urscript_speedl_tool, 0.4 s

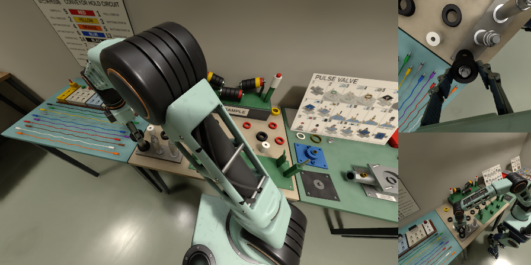R -294 506 366, 0 100 0, 67 0 -74, 58. Base. Camera 657, 0 80 59, 100 0 0

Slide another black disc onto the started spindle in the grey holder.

speedl(in_tool([-0.001, 0.000, 0.141, 0.00, 0.00, 0.00]), a=5)
rq_move(165)
set_base([0.000, 0.000, 0.000])
